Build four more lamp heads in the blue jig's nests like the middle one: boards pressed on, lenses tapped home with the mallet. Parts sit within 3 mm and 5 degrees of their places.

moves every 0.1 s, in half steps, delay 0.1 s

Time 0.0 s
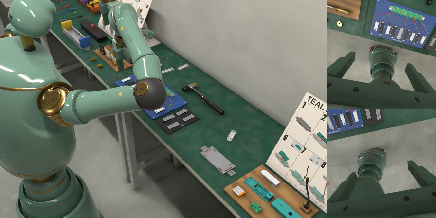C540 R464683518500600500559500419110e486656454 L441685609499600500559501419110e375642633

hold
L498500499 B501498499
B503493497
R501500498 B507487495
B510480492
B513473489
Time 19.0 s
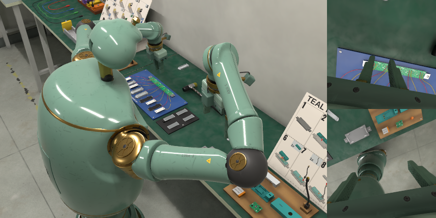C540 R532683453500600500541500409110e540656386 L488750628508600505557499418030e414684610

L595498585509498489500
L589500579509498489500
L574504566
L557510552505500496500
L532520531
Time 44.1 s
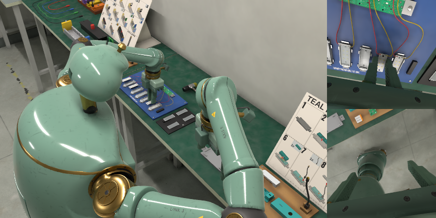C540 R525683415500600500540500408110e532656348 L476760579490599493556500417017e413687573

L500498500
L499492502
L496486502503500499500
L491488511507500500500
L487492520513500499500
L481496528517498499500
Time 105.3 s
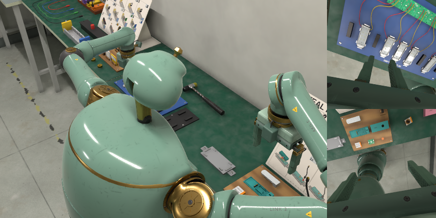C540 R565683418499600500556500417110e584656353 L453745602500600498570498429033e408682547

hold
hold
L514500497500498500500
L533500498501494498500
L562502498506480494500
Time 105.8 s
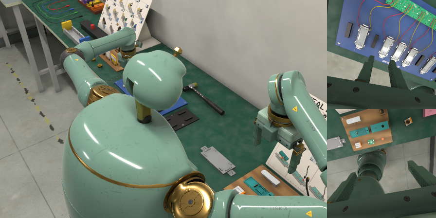C540 R565683418500600500556500417110e584656353 L457746601501600498572498430033e410683547

L589504496513462492500
L609504495518442488500
L618502496522430488500
L619504497525424491500
L619504497529424493500
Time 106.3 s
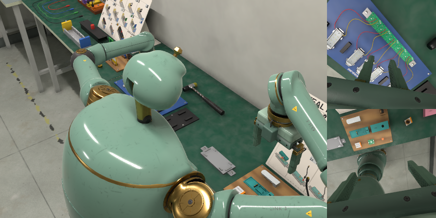C540 R565683418500600500556500417110e584656353 L481747601505599514595500468033e417686551

L618504496528424497500
L615502497528424502500
L610504496527426506500e646518511
L604502495526432508500
L590500495519448508500
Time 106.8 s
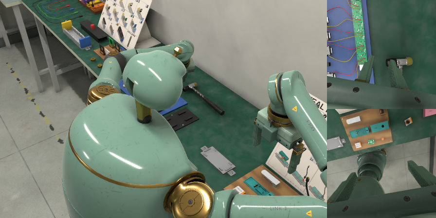C540 R565683418500600500556500417110e584656353 L511748601486592537594501534033e446694556

L571502494511468505500
L544508495508484503500
L521512497
L506510499
L500504500
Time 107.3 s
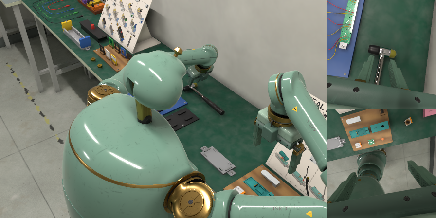C540 R565683418500600500556500417110e584656353 L525750599475588540585500553033e471695552

hold
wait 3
L497498501
hold
hold
hold
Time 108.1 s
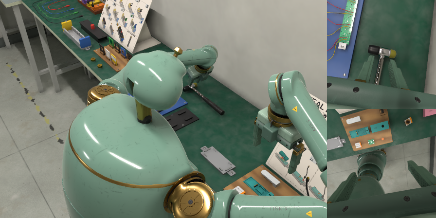C540 R565683418500600500556500417110e584656353 L524750600475588540585500553033e471695552

L493494496498502499494
L481492490498506499500
L462494477492524497500
L446500466486546496500
L434502459480568494500
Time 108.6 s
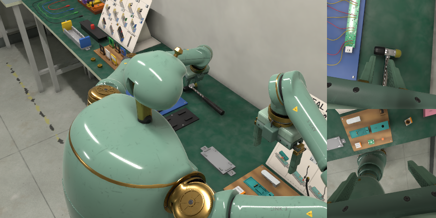C540 R565683418499600500556500417110e584656353 L517750595484591539593500538027e457695555

L429504451474582495500
L427502447472588498500
L424502447472588503500
L423502446473588508500
L420504447473588511500
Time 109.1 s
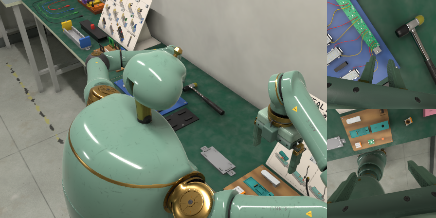C540 R565683418500600500556500417110e584656353 L498751582507598519593501463027e425691553

L420504447476586515500
L422504451479580517500
L434512459486558514500
L444524468492536509500
L466528482
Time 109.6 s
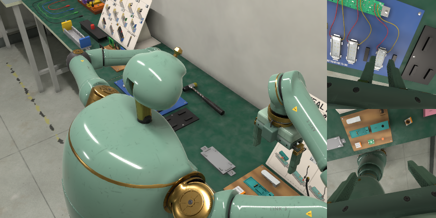C540 R565683418500600500556500417110e584656353 L482753571501600502558501419027e414686549

L486526493
L498516499499500502500
hold
hold
L498498499
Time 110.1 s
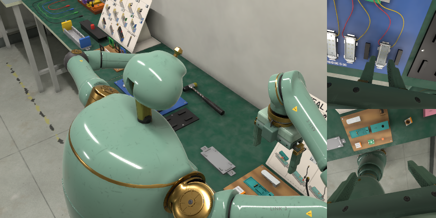C540 R565683418500600500556500417110e584656353 L479757570500600500554500416027e412686548

L498500499
L502504501
L504508501
L504510501
L500508500
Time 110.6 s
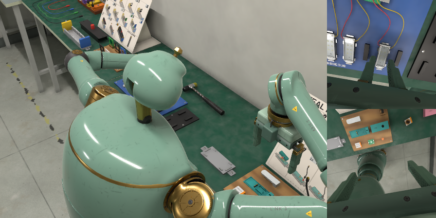C540 R565683418500600500556500417110e584656353 L479759570500600500555500416027e412686548

L500506500
hold
hold
L498500499500500500497
L498500499500500500496
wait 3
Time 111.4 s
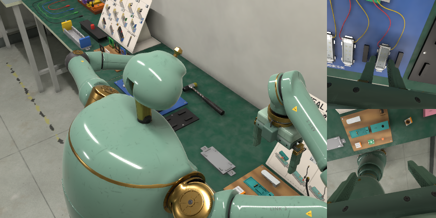C540 R565683418500600500556500417110e584656353 L479760570500600500555500416027e413686549

hold
L500500500500500500497
hold
L500498500500500500497
L498498499
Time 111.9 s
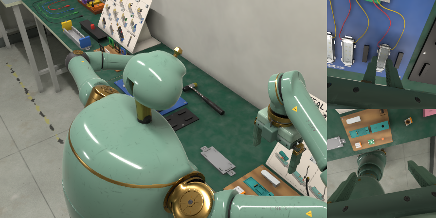C540 R565683418500600500556500417110e584656353 L479760570500600500555500416020e413687549

hold
hold
hold
L500500500500500500504
hold
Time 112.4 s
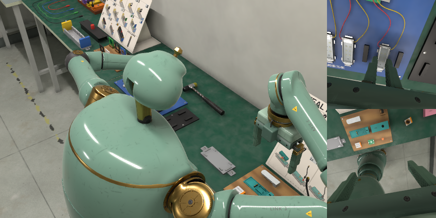C540 R565683418500600500556500417110e584656353 L479760570500600500555500416019e413686549

L500496500500500500504
L500492500
L500484500
L498472499
L509462504501496498500
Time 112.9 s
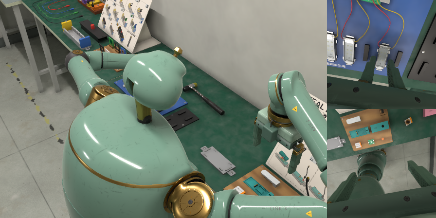C540 R565683418500600500556500417110e584656353 L479757570500600500555500416026e412686548

L528456516502488497500
L549462530506468492507
L571476542512440486500
L581488549520420484500e556518520
L584496554524410485500e568518521
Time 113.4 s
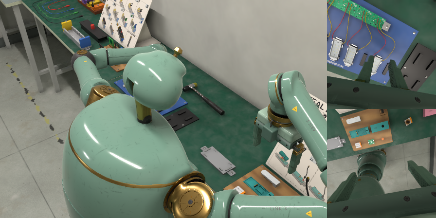C540 R565683418500600500556500417110e584656353 L493749578506599510583501444033e421689552

L583498555528408487500
L581498556529408493500
L579498555531408497500
L576498553531410501500
L570498546526420505500
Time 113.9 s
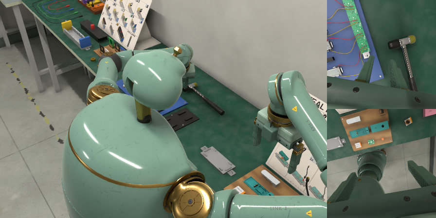C540 R565683418500600500556500417110e584655353 L514749593491593536597501523033e449694556

L564498540520438506500
L548502529516460506500
L529508517508482503500
L513510509504494501500
hold
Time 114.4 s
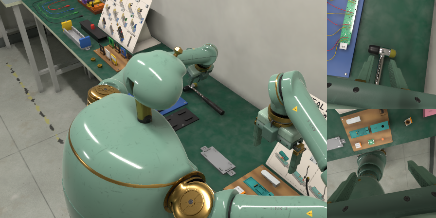C540 R565683418500600500556500417110e584655353 L525750600475588539585500553033e472696551

hold
hold
L499512502
L498526503500502500500
L498540503
